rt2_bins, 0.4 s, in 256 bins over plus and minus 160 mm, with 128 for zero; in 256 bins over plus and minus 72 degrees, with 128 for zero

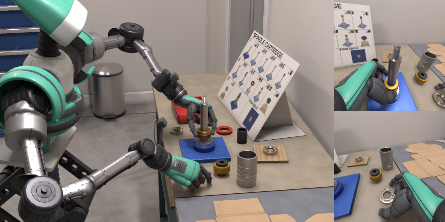R 497 -101 14, 21 60 -77, 95 -32 0, 49, tips 15 2 124, 15 87 125, 6 44 73, -10 41 63, -22 40 58. L 512 89 73, 21 -60 -77, -95 -32 -1, 26, tips 14 -18 124, 16 -73 125, 6 -44 67, -10 -40 60, -21 -40 54. Camera 600 -1528 875, -12 91 -41, 99 12 -2

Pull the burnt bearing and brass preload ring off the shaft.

0 130 132 161 128 128 128 142 128 130 128 128 128 128 128 128 128 128 128 130 128 128 128 127 128 191 128 128 128 228 128 128 128 128 128 128 128 128 126 128 128 127 128 127 127
